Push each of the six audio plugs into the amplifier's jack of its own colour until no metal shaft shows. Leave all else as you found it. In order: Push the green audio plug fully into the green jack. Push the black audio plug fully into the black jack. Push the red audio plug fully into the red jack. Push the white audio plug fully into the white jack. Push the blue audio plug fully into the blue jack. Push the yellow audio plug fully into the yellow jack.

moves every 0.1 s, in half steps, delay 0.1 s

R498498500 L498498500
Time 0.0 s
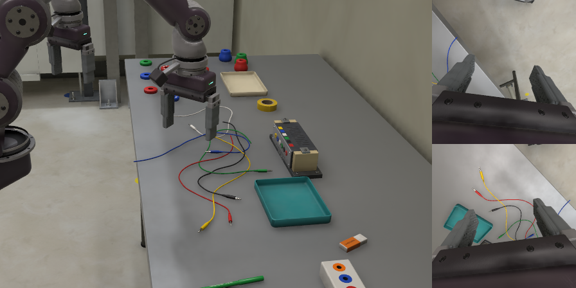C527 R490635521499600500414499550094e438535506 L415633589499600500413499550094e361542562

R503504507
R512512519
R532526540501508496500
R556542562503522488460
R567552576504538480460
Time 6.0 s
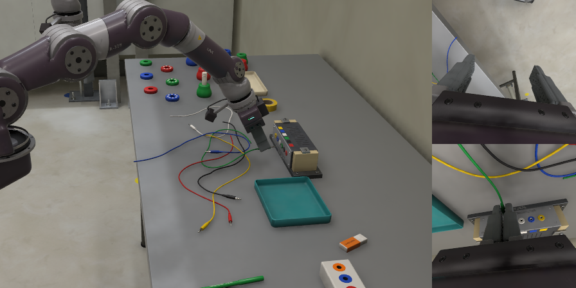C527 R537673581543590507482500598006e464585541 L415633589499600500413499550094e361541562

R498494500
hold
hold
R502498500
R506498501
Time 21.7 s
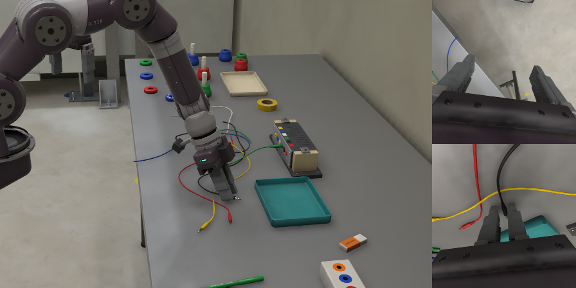C527 R513682534539591485536500593018e460569526 L415633589499600500413499550094e361542562

hold
hold
hold
hold
hold
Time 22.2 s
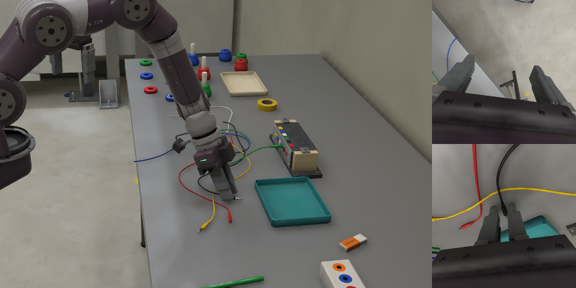C527 R514682534538591485536500593017e460569526 L415633589499600500413499550094e361542562

R496500499
R496502499500500500482
hold
hold
hold
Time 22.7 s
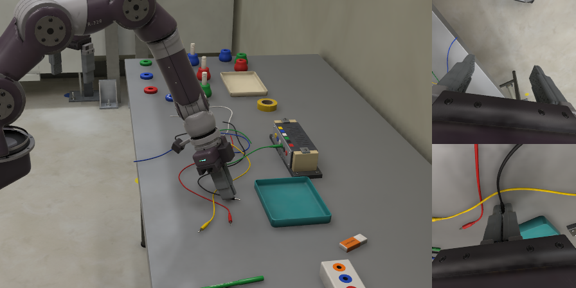C527 R513682534538591485536500593006e460569526 L415633589499600500413499550094e361542562

hold
hold
R502486502
R503466507
R506432510
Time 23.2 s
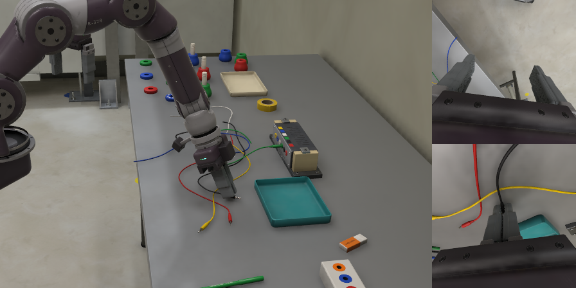C527 R514677535538591486535500594006e459567526 L416633589499600500413499550094e361542563

R510408519
R523414544500496502500
R540438570500488502500
R552472591500474502500
R558496601502460500500
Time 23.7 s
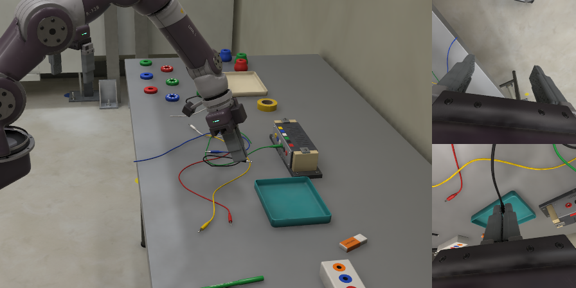C527 R522662549538592489526501596006e457561529 L415633589499600500413499550094e361542562

R557506603502452498500
R556510598503450497500
R554522588501456494500
R551536575501464494500
R535538547501478496500
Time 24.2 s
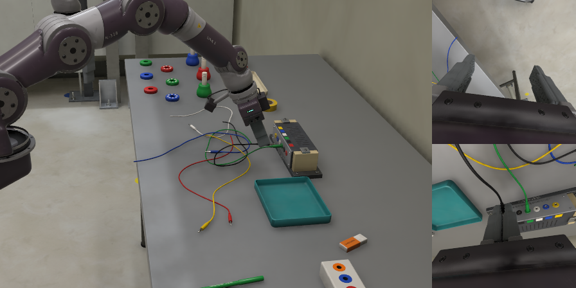C527 R537668574539592505486501599006e464580538 L415633589499600500413499550094e361541562

R518532518503490497500
R508518502
hold
hold
hold
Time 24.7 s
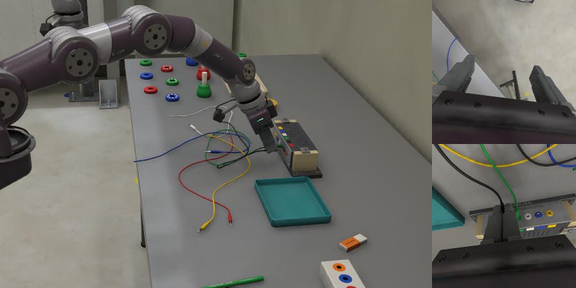C527 R540673576540591508482500598006e466586538 L415633589499600500413499550094e361541562

R498498500
R500498502
R502498502
R503498503
R508498502
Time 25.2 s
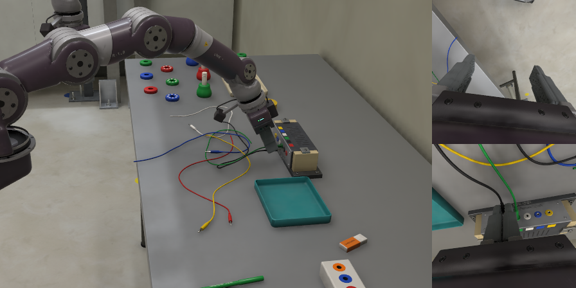C527 R542673577540591508482500598006e466588538 L415633589499600500413499550094e361541562

R508498500500500498500
R508496500
R510496500
R512496501
R512496503
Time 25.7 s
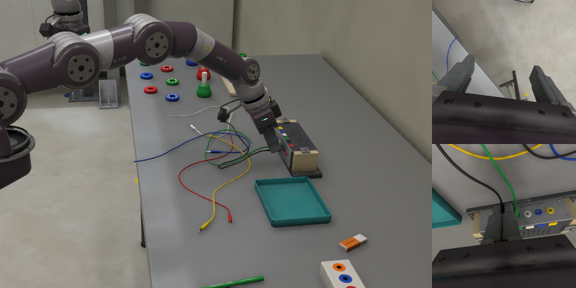C527 R544673577540591508482500598006e467592538 L415633589499600500413499550094e361542562

R510496502501500496500
R510496502
R512496501
R514496501
R514496501
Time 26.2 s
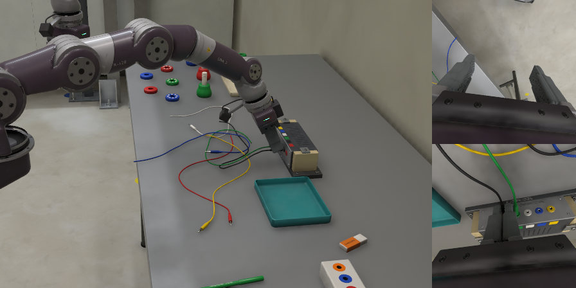C527 R545673578540591508482500598006e468594538 L415633589499600500413499550094e361542562

R512496501
R512496501
R514496501
R518496502501500494500
R520496502
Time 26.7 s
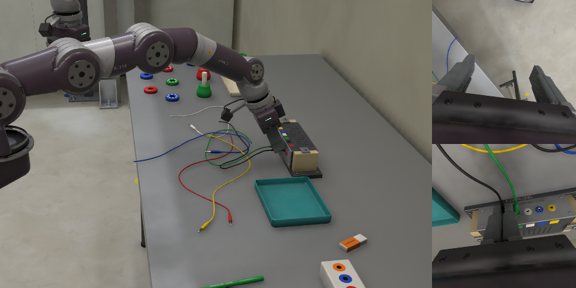C527 R545673578539592507482500598006e468596538 L415633589499600500413500550094e361542562

R522496503502500492500
R524496503
R502502498500500500500
hold
hold
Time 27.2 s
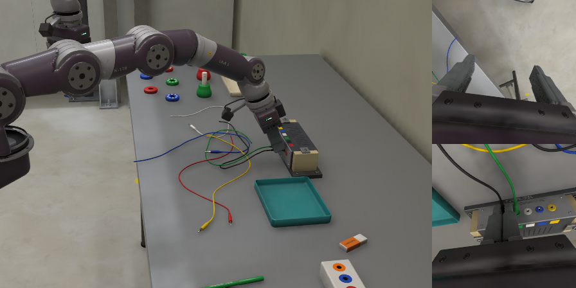C527 R545673578538592507482500598006e468596538 L416633589499600500413499550094e361542563

hold
R502500498
hold
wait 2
R504500499
hold
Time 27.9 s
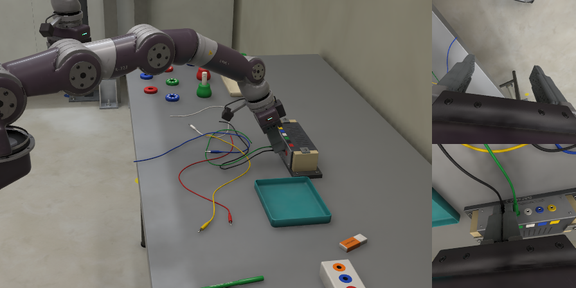C527 R545673578539592507482500598006e468597538 L415633589499600500413499550094e361542562

hold
R498498500500500500500
hold
hold
hold
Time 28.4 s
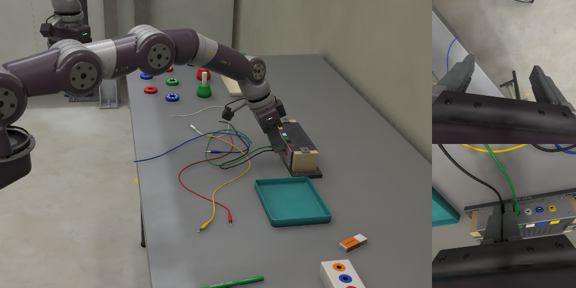C527 R545673578538592507482500598006e468596538 L416633589499600500413499550094e361542562

R496496499
hold
hold
hold
hold
R496496499500500500510
